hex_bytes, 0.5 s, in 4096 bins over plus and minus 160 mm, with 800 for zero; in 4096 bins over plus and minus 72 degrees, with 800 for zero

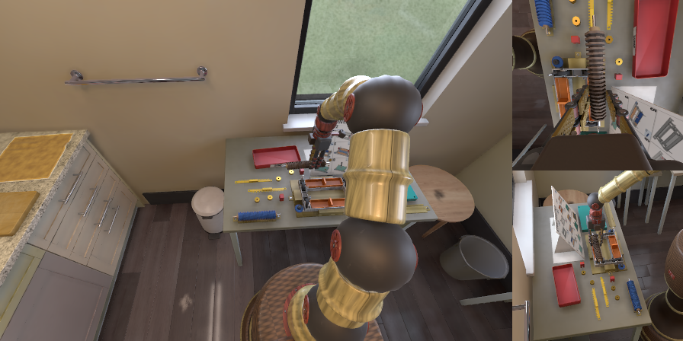R 260 755 620, 1 100 -1, -9 1 100, 34. Base. Camera 951, 0 80 60, 100 0 0

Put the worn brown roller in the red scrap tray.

B12CB4A1B8047F97E9CF8800800800
